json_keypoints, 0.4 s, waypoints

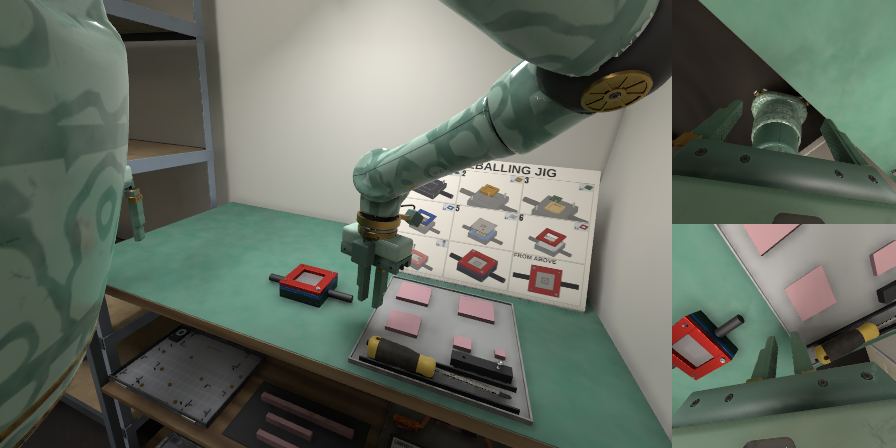R 301 -430 880, 0 0 -100, -74 -67 0, 20. L 408 45 952, 0 0 -100, 0 -100 0, 110. Base. Camera -174 -303 1190, 93 -12 -35, -11 -99 5
{"right": {"points": [301.4, -430.5, 999.6, 316.1, -416.6, 879.6, 286.6, -443.3, 879.6]}, "left": {"points": [408.2, 45.0, 1071.8, 408.1, -20.0, 951.8, 408.1, 110.0, 951.8]}, "base": [0.0, 0.0, 0.000]}

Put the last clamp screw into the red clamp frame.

{"right": {"points": [243.1, -507.3, 999.3, 243.9, -485.9, 879.6, 241.6, -525.7, 879.1]}, "left": {"points": [408.2, 44.9, 1071.8, 408.2, -20.0, 951.8, 408.2, 110.0, 951.8]}}
